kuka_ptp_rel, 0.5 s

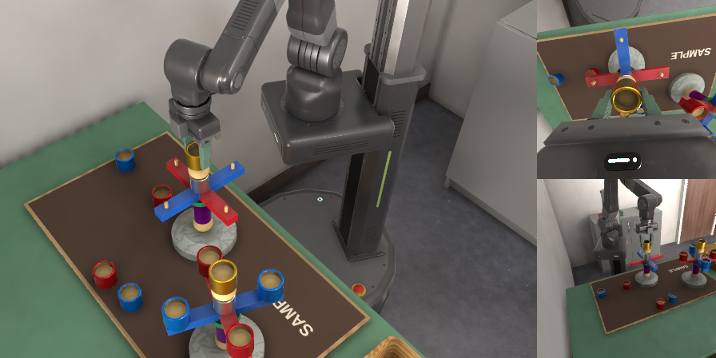R joints -48 26 89 0 65 -156, 409 289 276, 0 0 -100, -40 92 0, 47. Torso joints 489. Base. Camera 516 1183 1147, -19 -66 -73, -97 26 2

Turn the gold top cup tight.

PTP_REL {A1 0.10, A2 0.04, A3 -0.04, A4 0.06, A5 0.14, A6 62.88}
GRIP(37.3)
